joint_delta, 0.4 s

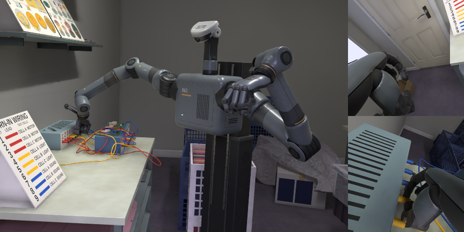R joints 77 111 -122 73 -96 60 -46, 292 -759 851, 23 -17 -96, -81 -59 -9, 0, tips 16 39 106, 25 58 109, 6 45 64, -14 42 57. L joints -7 56 56 136 81 -99 12, 389 440 1147, 20 -2 -98, -97 11 -20, 10, tips 18 -28 107, 26 -65 109, 6 -44 75, -13 -40 67. Torso joints 618. Base. Camera 1234 1112 1307, -66 -74 -16, -75 66 4

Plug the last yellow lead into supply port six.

R496473503473516497492501t505516491i498480487m500500500r500499500 L501503494498497503501501t500500499i500499500m500500500r500499500
